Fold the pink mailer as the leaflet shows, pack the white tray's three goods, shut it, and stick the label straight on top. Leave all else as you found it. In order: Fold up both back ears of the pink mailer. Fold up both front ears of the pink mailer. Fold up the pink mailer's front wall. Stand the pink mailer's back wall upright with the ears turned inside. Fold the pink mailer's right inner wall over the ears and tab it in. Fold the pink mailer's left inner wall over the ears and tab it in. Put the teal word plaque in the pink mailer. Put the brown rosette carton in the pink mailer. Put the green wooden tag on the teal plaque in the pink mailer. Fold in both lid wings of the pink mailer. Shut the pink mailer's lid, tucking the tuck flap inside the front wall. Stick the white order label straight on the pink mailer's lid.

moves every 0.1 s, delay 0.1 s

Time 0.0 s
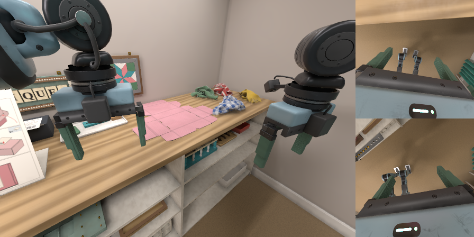C528 R557558307501600500594500534110e622501267 L465549304500600500594500534110e410510252 E480527

hold
R500498500 L500498500
R500492500e500491498 L500492499e499504505
R500484499e499482496 L501484499e499503507
R500479499e499477495 L500479500e501497506
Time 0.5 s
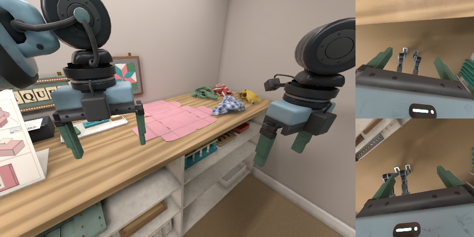C528 R556557308500600500594500534110e621500266 L465548304500600500594500534110e410514255 E480527

R500475500e498476495 L500475500e503493504
R500476500501500500500e498477496 L500476500e503490503
R500478500e499478497 L500478500e503488501
R500479500e499478498 L500479500e503486501
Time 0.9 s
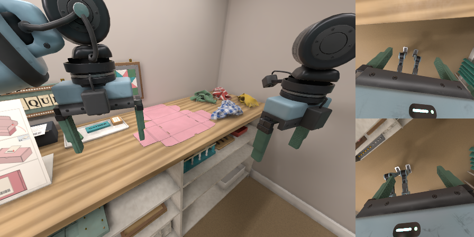C528 R556556310501600501594499534110e620499267 L464546307500600500594500534110e411518258 E480527

R500478500e498477498 L500479500e503485500
R500478500e498477497 L500478500e503485500
R500480500e498478498 L500480500e503485500
R500481500e499479498 L500481500e502485500
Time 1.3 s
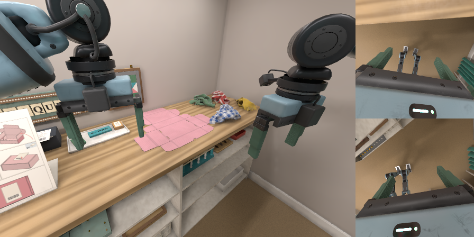C528 R555555312501600501594499534110e618499268 L463546309500600500594500534110e411521261 E480527

R500481501e499479499 L500481500e502486500
R500481501e498478499 L500481500e503486500
R499484500499500500500e498478500 L500485500e502488500
R500492500e499484501 L500493501e501494501
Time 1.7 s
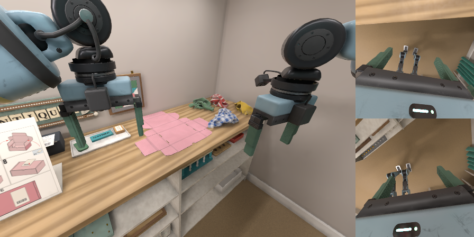C528 R554557315501600500594500534110e616499271 L462548312500600500594500534110e411524263 E480527

R500499501 Le500501501
L500502501
hold
L500498499
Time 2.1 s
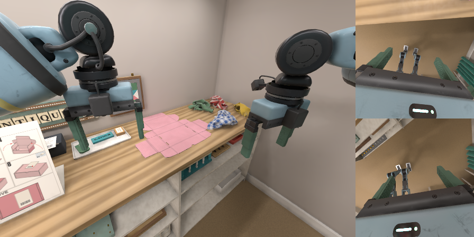C528 R554559316501600499594500534110e616499271 L462550313500600500594500534110e411527264 E480527

hold
hold
B502497501
B506494502
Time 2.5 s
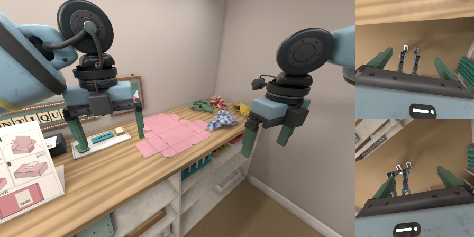C528 R554559316501600500594499534110e616499272 L462550313500600500594500534110e411527265 E480527

B509490503
B512487504
B515483506
B518480507
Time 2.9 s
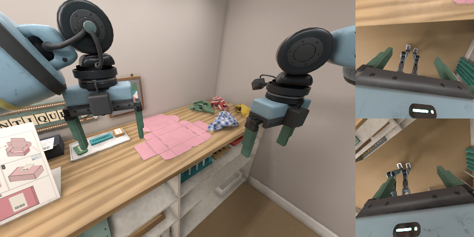C528 R554559316501600500594499534110e616499272 L462549313500600500594500534110e411527265 E480527

B520478508
B523475508
B526472509
B528469510
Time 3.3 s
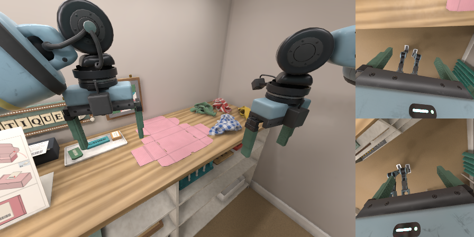C528 R554559316501600500594499534110e616499272 L462549313500600500594500534110e411527265 E480527

B530468511
B531466512
B532465512
B534463512
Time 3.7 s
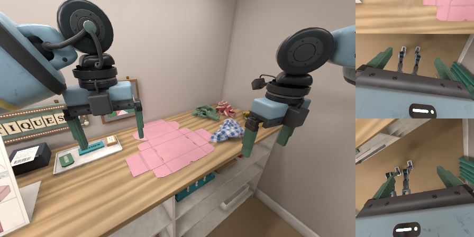C528 R554559316501600500594499534110e616499272 L462549312500600500594500534110e411527264 E480527

B535462512
B535462513
B535462513
B535462513
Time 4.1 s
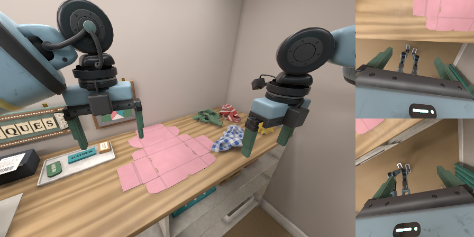C528 R554559316501600500594500534110e616499271 L462549312500600500594500534110e411527264 E480527

B535462513
B534463513
B533464512
B532466512
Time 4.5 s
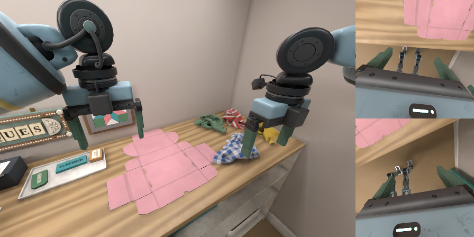C528 R554559316501600499594500534110e616499271 L462549312500600500594500534110e411527264 E480527

B530467511
B528469510
B526471510
B524474509
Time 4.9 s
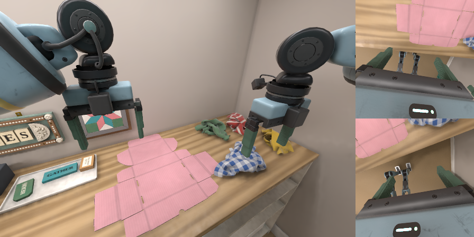C528 R554559316501600499594500534110e616499271 L462549312500600500594500534110e411527264 E480527

B521477508
B519479507
B516482506
B513486505
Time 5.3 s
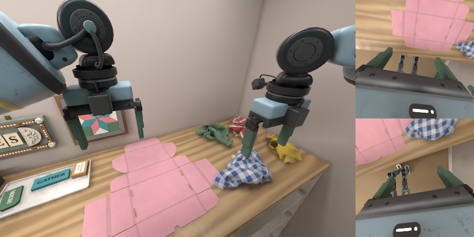C528 R554559316501600499594500534110e616499271 L462549312500600500594500534110e411527264 E480527

B510489504
B507493502
B503496501
hold
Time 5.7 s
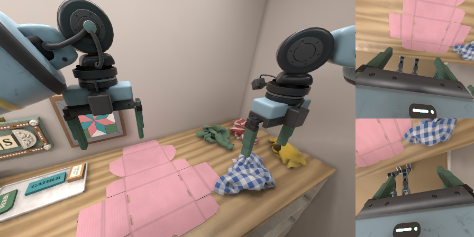C528 R554559316501600499594500534110e616499271 L462549312500600500594500534110e411527264 E480527

hold
hold
hold
hold
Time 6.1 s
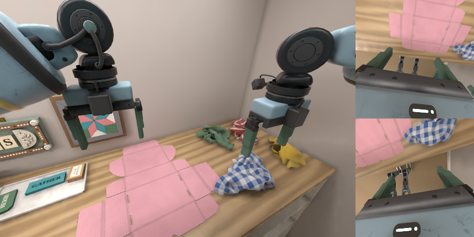C528 R554559316501600500594500534110e616499271 L462549312500600500594500534110e411527264 E480527

hold
hold
E502501
E518513
E547533
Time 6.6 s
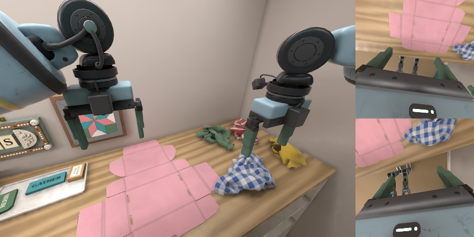C529 R555558315501600500595500532110e617499270 L463549313500600500595500533110e412526266 E481528

E581557
E606574
E614579
E603571
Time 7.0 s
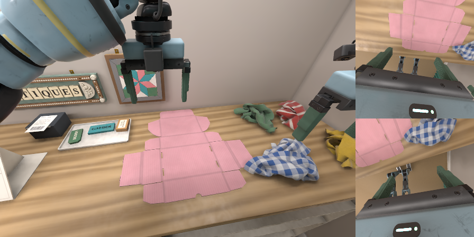C544 R585552288500600499600500494110e625492223 L499543322500600500600500494110e434520298 E503544

E574552
hold
hold
hold
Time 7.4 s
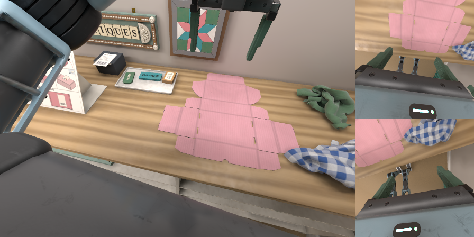C554 R597548267500600499595500469110e619489194 L523539321500600500595500469110e453516314 E518554

hold
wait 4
L501500499
L502501497498499499500
L504501495497498497500
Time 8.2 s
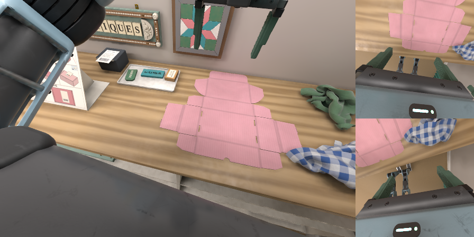C555 R597548267500600499595500469110e619489193 L524539320500600499595499469110e454516314 E518554

L505502493496498496500e497500501
L507502490494497496500e497498500
L508502488492496496500e499502501
L509501486491496495500e497502501
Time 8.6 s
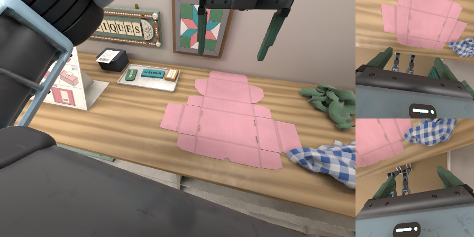C555 R598548267500600499595500469110e619489193 L526540316506599491596491474110e453517315 E518554

L511501483490495494500e496502501
L511500481488494493500e495503502
L512497479486493493500e495503502
L513496477484491493500e495502502
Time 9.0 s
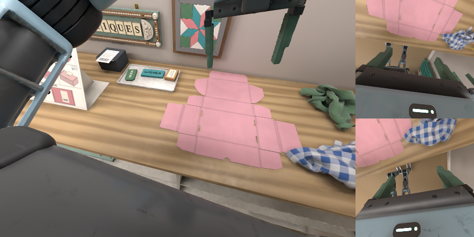C555 R597548267500600499595500469110e619489193 L531540308517595475597478485110e451518315 E518554

L514494475481490494500e495504502
L513490474479489494500e495506503
L513487474478488495500e494506503
L514483474476488496500e494505502
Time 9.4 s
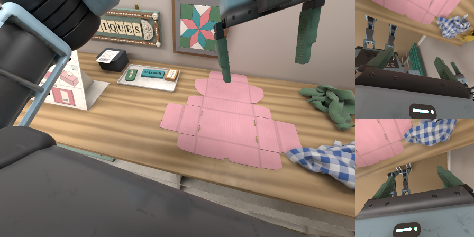C555 R598549267500600499595500469110e619489194 L537536297531582452595470510110e449520317 E518554

L514479475473487497500e493505502
L514476477471486499500e493505502
L513470479469485500500e492503502
L513468483466484502500e493507503
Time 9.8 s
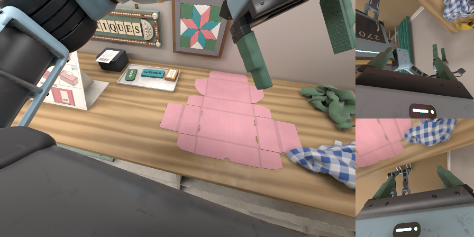C555 R597548267500600499595500469110e619489193 L543525286545555430589479541110e446521317 E518554

L512465488464484504500e493507503
Re499498500 L512462494462485506500e492506502
L512462501460485508500e492506503
L512464509458486510500e492508503
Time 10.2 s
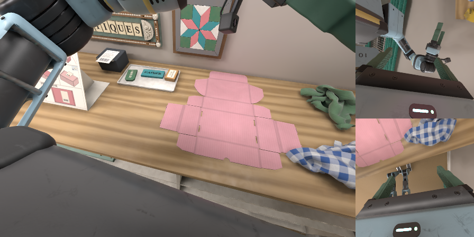C555 R598548267500600499595500469110e619488193 L549510284560517422576518563110e443524318 E518554

L512465516456486511500e491506503
L512470524454487513500e490507503
L511473530453488514500e491506502
L511480537451489516500e491507502
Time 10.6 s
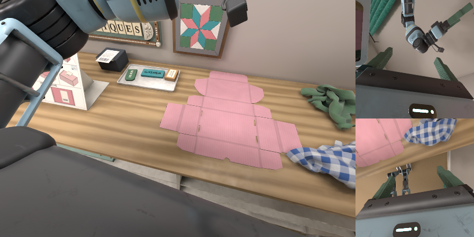C555 R597548267500600499595500469110e619488193 L554495293575481437555570545110e439526319 E518554

L511489542450490517500e492508502
L511499545449491517500e492509502
L509507547448492517500e490506501
L507518546448493518500
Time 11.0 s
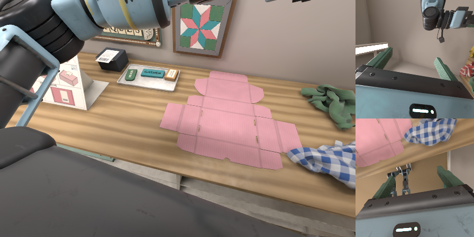C555 R597548267500600499595500469110e619488193 L559494312589466470530594483110e435529319 E518554

L505527544448493518500
L504539540448493519500
L501545535448494519500
L497551528448494519500
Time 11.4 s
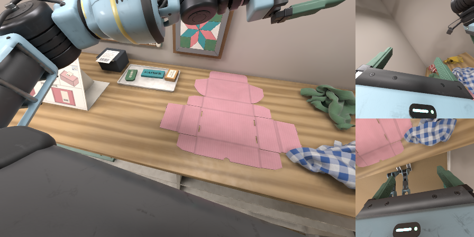C555 R598548267500600499595500469110e619488193 L560510330599483501511560420110e431532320 E518554

L493557520448493519500e490506500
L489561511449492520500e492512501
L486562505453492522500
L483556503461490523500
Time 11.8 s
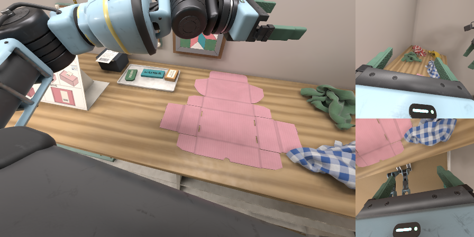C555 R597548266500600499595500469110e619488193 L556535336597520512514491401110e427534320 E518554

L480546502471489523500
L478541502478489523500e497496499
L475536502481488522500e498496499
L473534502482487521500e498496499
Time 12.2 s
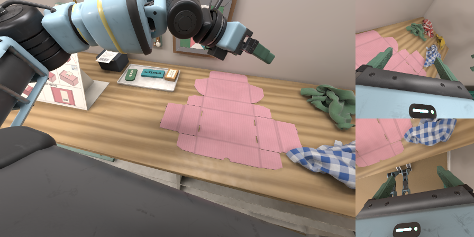C555 R598548267500600499595500469110e619488193 L546554337582555513538464415110e425533320 E518554

Re501503500 L471531500484487520500e499497500
L469527498485487520500e500498500
L468522497487487519500e500497500
L468517497488488518500e498494499
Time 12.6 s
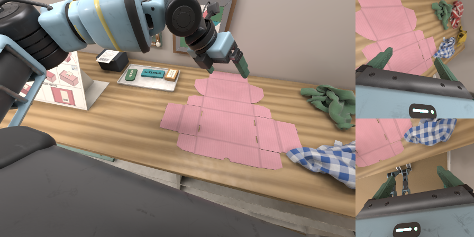C555 R597548267500600499595500469110e619488193 L533565336560579512565461434110e424531319 E518554

L468517495489488518500e498495499
L469512495491488516500e499495499
L470513494492489516500e500500500
L472508495493490515500
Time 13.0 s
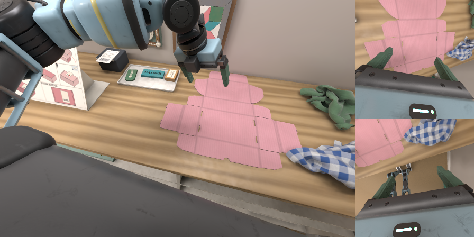C555 R598548267500600499595500469110e619489193 L519572334536593508583472452110e424530319 E518554

L474506495494491514500
L475503495495491513500
L477504495495492512500e500500500
L479502496496493510500e499501500
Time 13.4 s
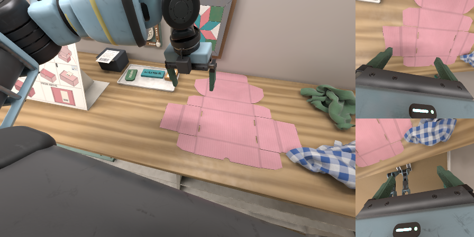C555 R597548267500600499595500469110e619489193 L508574332517599504593486466110e423529319 E518554

L482501496497493509500
L485499497498494508500
L487500497498496507500
L489500498498497506500e499501500
